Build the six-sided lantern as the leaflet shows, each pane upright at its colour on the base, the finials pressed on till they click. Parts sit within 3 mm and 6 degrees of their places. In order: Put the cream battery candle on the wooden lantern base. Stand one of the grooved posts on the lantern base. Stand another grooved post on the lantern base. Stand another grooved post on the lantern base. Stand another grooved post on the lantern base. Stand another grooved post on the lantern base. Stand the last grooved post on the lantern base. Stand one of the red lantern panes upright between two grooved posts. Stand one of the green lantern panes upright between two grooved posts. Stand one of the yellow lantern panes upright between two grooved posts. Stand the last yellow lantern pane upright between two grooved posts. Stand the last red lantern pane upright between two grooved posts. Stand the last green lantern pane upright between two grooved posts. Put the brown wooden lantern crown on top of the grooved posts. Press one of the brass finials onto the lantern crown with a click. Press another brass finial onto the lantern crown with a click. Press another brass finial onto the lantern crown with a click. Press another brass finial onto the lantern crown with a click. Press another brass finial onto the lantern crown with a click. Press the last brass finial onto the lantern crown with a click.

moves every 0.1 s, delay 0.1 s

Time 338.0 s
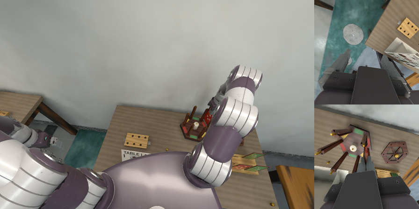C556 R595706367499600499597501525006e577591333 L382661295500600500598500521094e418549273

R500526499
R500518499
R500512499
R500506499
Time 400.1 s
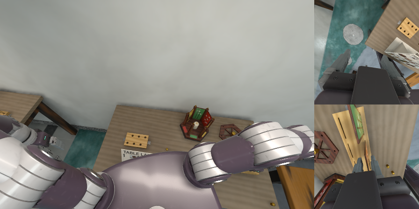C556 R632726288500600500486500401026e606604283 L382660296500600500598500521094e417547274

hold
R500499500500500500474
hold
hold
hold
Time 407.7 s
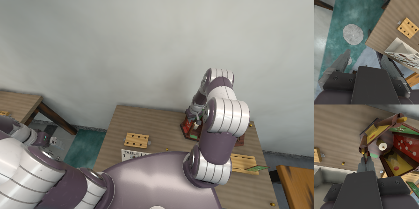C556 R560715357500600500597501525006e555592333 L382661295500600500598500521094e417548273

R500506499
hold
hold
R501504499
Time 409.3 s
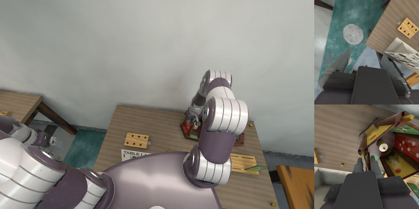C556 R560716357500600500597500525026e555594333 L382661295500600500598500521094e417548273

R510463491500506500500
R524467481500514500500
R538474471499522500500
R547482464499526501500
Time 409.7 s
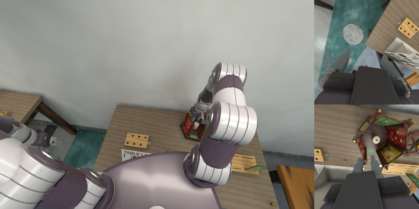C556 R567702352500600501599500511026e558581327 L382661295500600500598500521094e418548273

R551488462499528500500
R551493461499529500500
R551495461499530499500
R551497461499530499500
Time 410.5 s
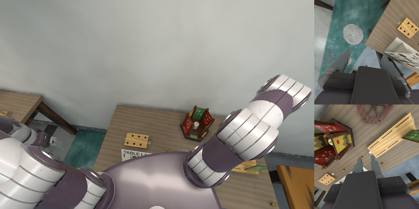C556 R608698321499600500575501434026e584575306 L382661295500600500598500521094e417548273

R550508461500529499500
R549510461499529499500
R549512461499529499500
R549514462499529499500
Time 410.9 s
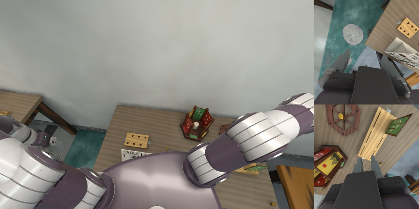C556 R628702306499600501542501409026e597581295 L382660295500600500598500521094e417548274

R548515463499528499500
R547517463499528499500
R545518465500526499500
R534518473500520499500
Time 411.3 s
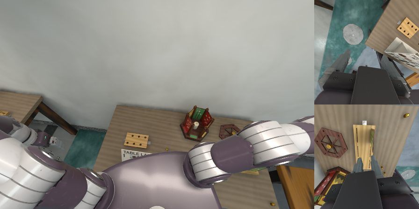C556 R648709291499600500502500400026e608592285 L382660295500600500598500521094e417548274

R521515483499513499500
R510508492499507499500
R503502497
hold
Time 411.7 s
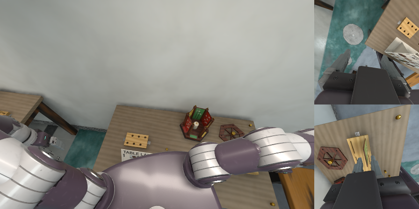C556 R656714285499600500485500401026e613602280 L382660296500600500598500521094e417548274

hold
hold
hold
R499499500
hold
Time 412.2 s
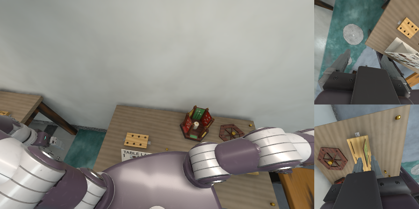C556 R656714285500600500485500401026e613602280 L382660296500600500598500521094e417548274

hold
hold
R499499500
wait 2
R498511501
R498523501500500499500
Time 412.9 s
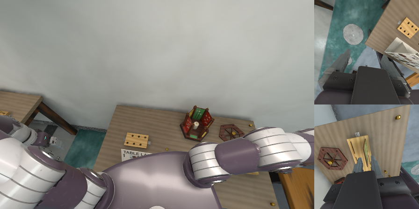C556 R656714285500600500485500401026e613602280 L382660296500600500598500521094e417548274

R498528500
R499525500
R499515500
hold
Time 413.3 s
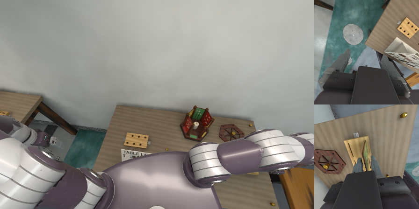C556 R655726285500600500485500401026e614611280 L382660295500600500598500521094e417548274

hold
hold
hold
R500499500500500500474
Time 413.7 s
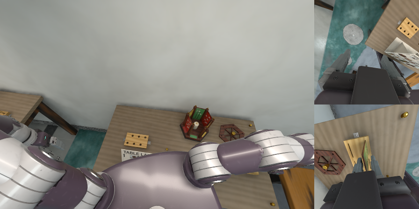C556 R656726285500600500485500401026e615612281 L382660296500600500598500521094e417548274

hold
hold
hold
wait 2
R499490500
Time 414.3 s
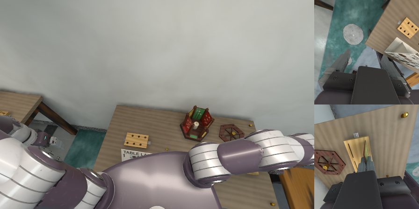C556 R656726285500600500485500401006e615612281 L382660296500600500598500521094e417548274

R498481500
R496478501
R491480504
R478478511
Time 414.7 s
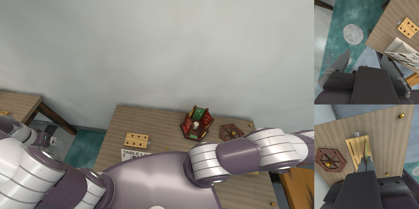C556 R655719286501600500485500401006e614606281 L382660296500600500598500521094e417548274

R466475518500501501500
R457472523500502501500
R452471526500502501500
R450471527501502501500
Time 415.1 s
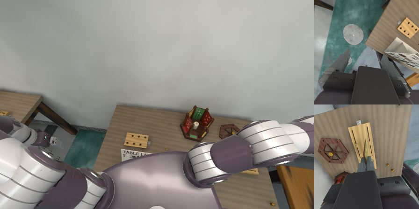C556 R641709293501600500483500401006e607592285 L382660296500600500598500521094e417548274

R450471526501502501500
R450472526
R450472526500502501500
R451472527500502502500
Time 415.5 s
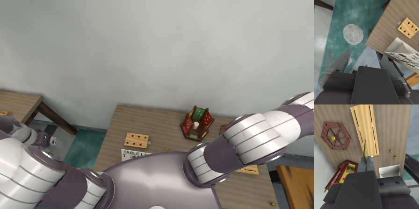C556 R620696305502600500481500402006e594577292 L382660295500600500598500521094e417548274

R451473528501502502500
R451473528501502501500
R451472528501502501500
R452472529501502502500
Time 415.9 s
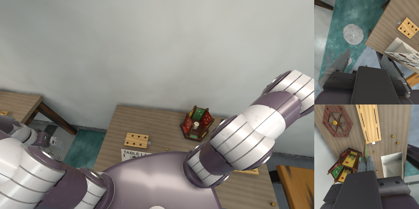C556 R600685316502600500478500402006e578565298 L382660295500600500598500521094e417548273

R453472531
R455472534500502502500
R459473536500502502500
R467477539501502502500
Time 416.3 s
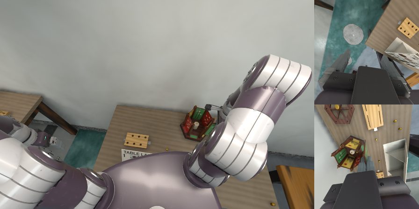C556 R581673330502600499475500403006e563556300 L382661295500600500598500521094e418548274

R476483539
R486496529
R494506517
R498507507
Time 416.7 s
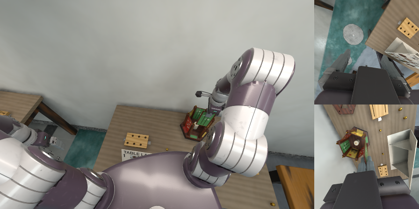C556 R573669343501600500474500403006e556555304 L382661295500600500598500521094e418548273

hold
hold
hold
hold
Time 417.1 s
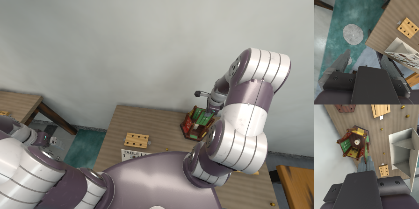C556 R572670344501600500474501403006e556556306 L382661295500600500598500521094e417548273

hold
R502499499
hold
hold
R500500499
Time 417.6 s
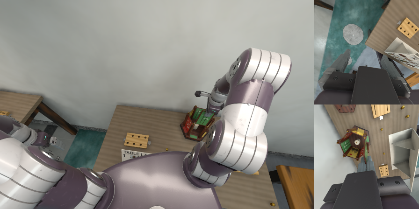C556 R573670344500600500474500403006e557556306 L382661295500600500598500521094e417548273

hold
hold
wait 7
R501505500500501500500
R502510500
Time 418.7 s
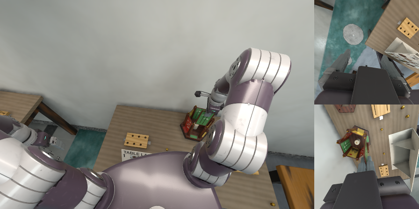C556 R572670344501600500474501403006e557556306 L382661295500600500598500521094e417548273

R502512500500501500500
R501510500
R500507499
R500504499
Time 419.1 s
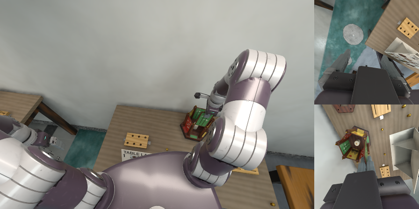C556 R573675344500600500472500404006e558559309 L382661295500600500598500521094e417548273

R500503499e500504500
R500503499e500504500
R501502499e500503499 Le499500501
R501500499
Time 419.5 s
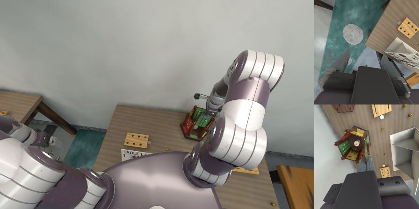C556 R573676344501600500472500404006e558559310 L382660295500600500598500521094e418547273

hold
hold
R500511499
R500524499
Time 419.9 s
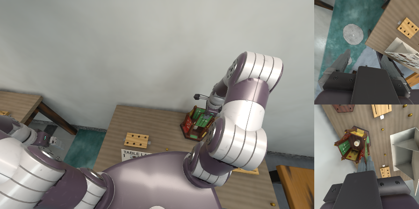C556 R573677344501600500472500404006e558560309 L382660295500600500598500521094e417548273

R501534500
R501540500
R501542500
R500543499
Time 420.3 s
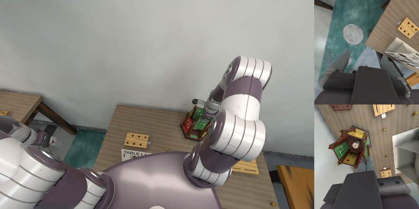C556 R573690344500600500472500404006e561569317 L382660295500600500598500521094e417548273

R500543499
R500541499
R500534499
R500526499
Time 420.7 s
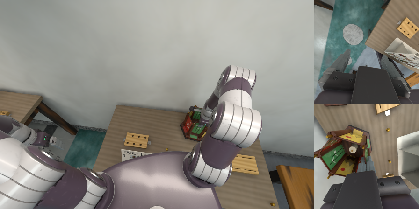C556 R573708344500600500472500404006e565584325 L382660295500600500598500521094e417548273

R500519499
R500513498
R500506498
hold
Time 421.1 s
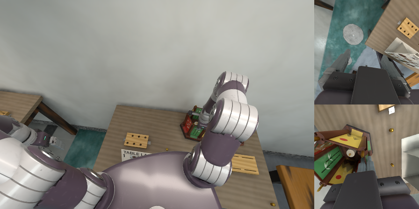C556 R572718344500600500473500404006e566592328 L382660295500600500598500521094e417548273

R500500499
hold
R501500499500500500514
hold
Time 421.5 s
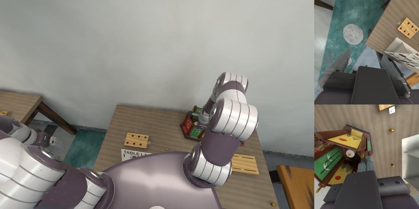C556 R573718344501600500473500404006e566593329 L382660295500600500598500521094e417548273

hold
hold
hold
hold
R500487499
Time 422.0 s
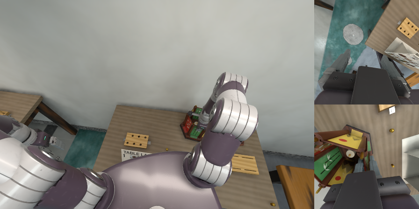C556 R573718344501600500472500404020e566593328 L382660295500600500598500521094e417548273

R500473499500499500500
R503463500500497500500
R509460502500494500500
R523464509499484500500
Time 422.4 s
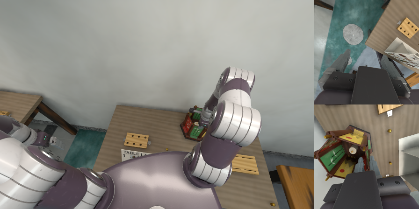C556 R574707344501600501475501403020e565584325 L382660295500600500598500521094e417548273

R538473515499473500500
R548484520499466500500
R551493521499464500500
R552502521499463500500
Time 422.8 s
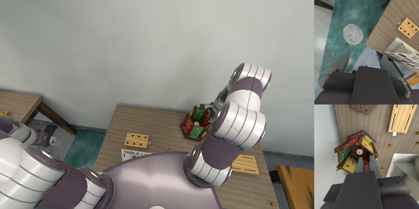C556 R590697352500600500515500401020e571578322 L382660295500600500598500521094e418548273

R552509521500463499500
R551516521500463499500
R550521521500464499500
R549527520501465499500
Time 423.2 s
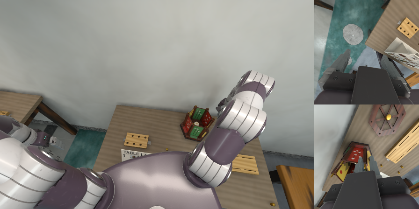C556 R611702361499600499564500423020e583589325 L382660295500600500598500521094e417548273

R546530518501467498500
R534527513501476498500
R520521507501485499500
R508512503501493499500
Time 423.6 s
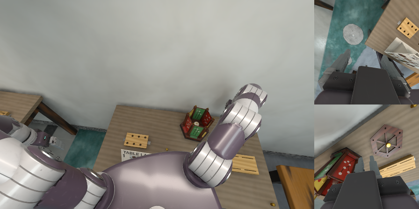C556 R626714367499600499589501454020e592609328 L382660295500600500598500521094e417548273

R502504500
hold
hold
hold
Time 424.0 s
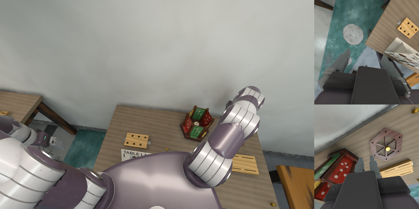C556 R628716368500600500591500458020e593614329 L382660295500600500598500521094e417548273

hold
B497498500
B487491500
B474483500
B463476500
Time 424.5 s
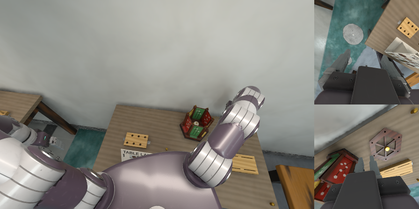C556 R629716367500600499591500458020e595614327 L382661295500600499598500520094e419547271

B457472499
B458472499
B466478499
B479486500
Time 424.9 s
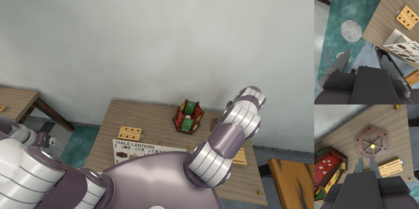C556 R628716368499600500591501458020e592613330 L381660295500600500598500521094e416547274

hold
hold
hold
hold
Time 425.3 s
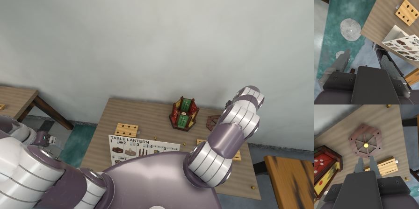C556 R627716369500600500591500458020e592614330 L381660296500600500598500521094e416548274

hold
hold
hold
hold
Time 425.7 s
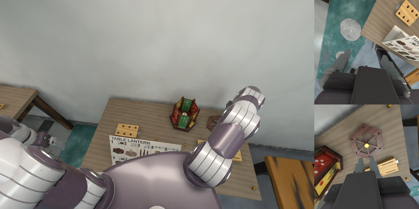C556 R628716368500600500591500458020e593614329 L382660295500600500598500521094e417547273

hold
hold
hold
R500502498e500503500 L500502498e500503500
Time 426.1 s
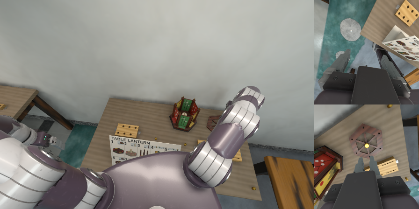C556 R628716368500600500591500458020e593614328 L382660295500600500598500521094e417548273

R500509498e500510500 L500509498e500510500
R500517499e500519500 L500518499e500518500
R500523500e500524500 L499524499e499523501
R499527500e500528500 L499528499e497525502
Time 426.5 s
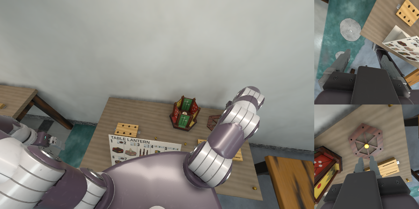C556 R628717368500600500591500458020e593614329 L382660296500600500598500521094e417548274

R499525499e500526500 L500526499e498524502
R499522498e500523500 L500523499e500522500
R500519498e500520500 L499520498e501521499
R500520498e500521500 L499520498e501521499
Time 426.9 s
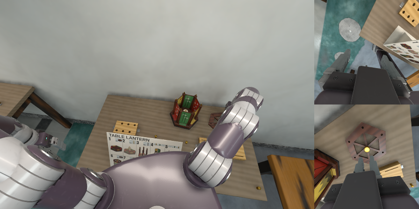C556 R628718368500600500591500458020e593616328 L382662295500600500598500520094e416548274

R500519499e500520500 L499519499e502521499
R499514499e500516500 L500514499e504518498
R499506499 L500507499e503510498
hold
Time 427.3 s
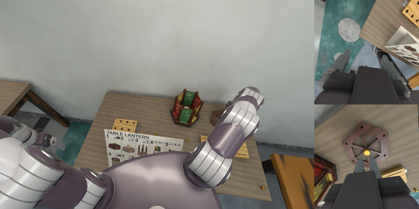C556 R628717368500600500591500458020e593614328 L382661295500600500598500521094e417548273

hold
hold
hold
R501499499500500500528
